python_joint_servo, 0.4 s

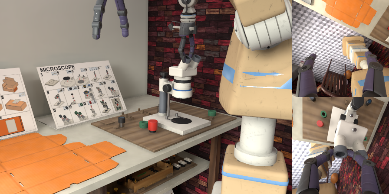R joints 150 33 -124 131 -71 37 -77, 292 -286 326, 1 -14 -99, -28 -95 13, 31, tips 0 -24 146, 0 24 146. L joints 159 24 -136 97 -79 57 -127, 350 291 438, 0 0 -100, 0 -100 0, 126, tips 0 75 146, 0 -74 147. Torso joints 530. Base. Camera 47 904 452, 33 -91 -24, -94 -34 1
right.servo_j([2.610, 0.580, -2.155, 2.281, -1.236, 0.640, -1.347])
right.gripper.move(0.031)
right.move_thumb(0.000, -0.024, 0.146)
right.move_index(0.000, 0.024, 0.146)
left.servo_j([2.775, 0.420, -2.368, 1.694, -1.373, 0.997, -2.217])
left.gripper.move(0.126)
left.move_thumb(0.000, 0.075, 0.146)
left.move_index(0.000, -0.074, 0.147)
torso.move(0.530)
base.move(0.000, 0.000, 0.000)

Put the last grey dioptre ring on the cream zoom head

right.servo_j([2.609, 0.581, -2.156, 2.281, -1.235, 0.638, -1.348])
right.gripper.move(0.036)
right.move_thumb(0.000, -0.027, 0.146)
right.move_index(0.000, 0.027, 0.147)
left.servo_j([2.775, 0.419, -2.368, 1.693, -1.373, 0.998, -2.218])
